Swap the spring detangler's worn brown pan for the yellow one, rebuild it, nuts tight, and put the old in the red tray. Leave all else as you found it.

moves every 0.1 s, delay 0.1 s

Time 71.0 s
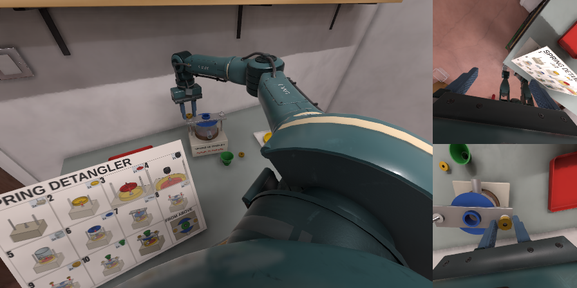C541 R467600399500600500410500456034e525540352 L376548250500600499563500578110e389505177 E449541

R501500500499554500500
R500500500499555500500
R500500500500555500500
R500500500500555500500
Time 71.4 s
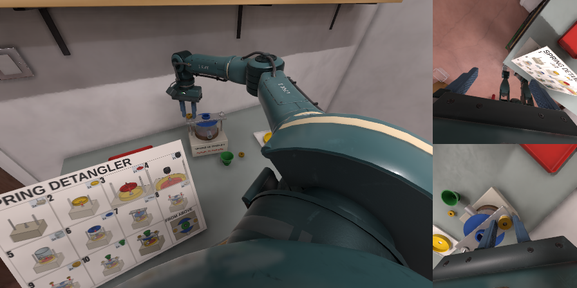C541 R467600399500600500406500534034e525539352 L376548250500600499563500578110e389505177 E449541

R500500500500555500500
R500500500499556500500
R500500500499556500500
R500500500500555500500e500495500
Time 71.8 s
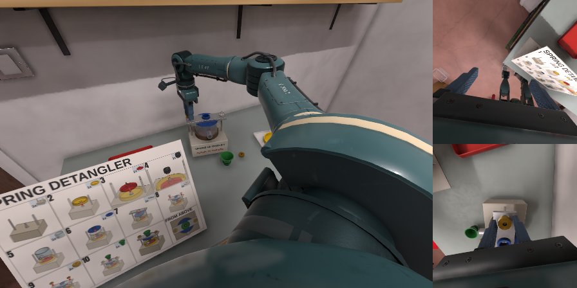C541 R467600399500600500463500593034e525540352 L376548250500600499563500578110e389505177 E449541

R500500500500555500500
R500500500499555500500
R500501500499555500500
R499500500500555499500
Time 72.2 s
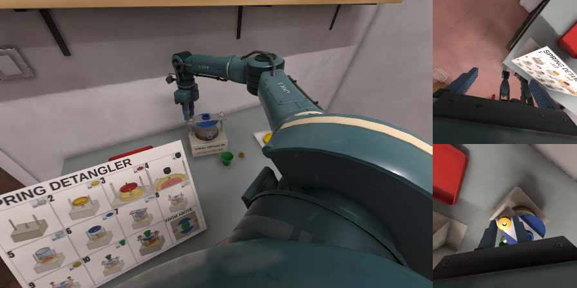C541 R467600399500600500544500590034e525539352 L376548250500600499563500578110e389505177 E449541

R500499500500555499500
R500499500500555500500
R500500500500555500500
R500500500500555500500
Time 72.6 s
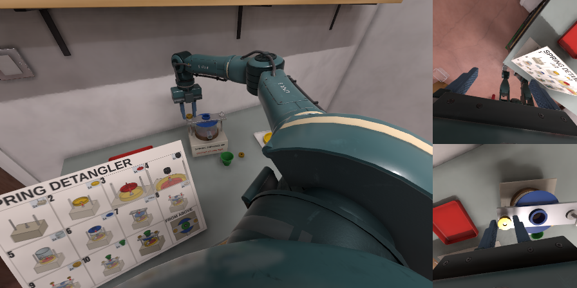C541 R467600399500600500596500528034e525539352 L376548250500600499563500578110e389505177 E449541

R500500500499555500500
R500500500499555500500e498496500
R500500500500555500500
R500500500500555500500
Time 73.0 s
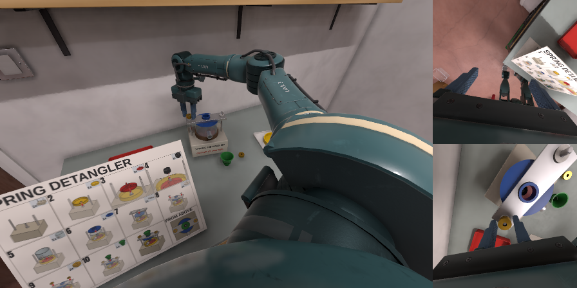C541 R467600399500600500585500447034e525538352 L376548249500600499563500578110e389505177 E449541

R501500500499555500500
R500500500499555500500
R500500500499556499500
R500500500500551499486
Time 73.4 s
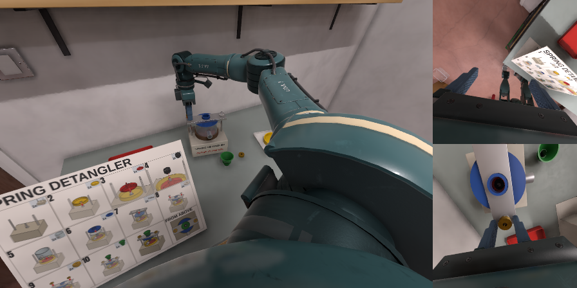C541 R467600399500600500518500402034e525538352 L376548250500600499563500578110e389505177 E449541

R500500500500529500500
R500500500500502500500
R500500500500474500500
R500500500500454500500e499498500
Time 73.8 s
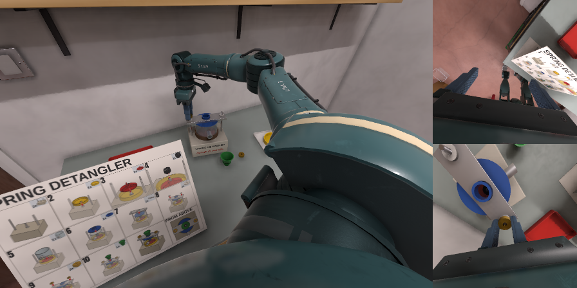C541 R467600399500600500490500400026e525537352 L376548250500600499563500578110e389505177 E449541

R500500500500446500500
R500500500500445500500
R500500500500445500500
R500500500501445501500
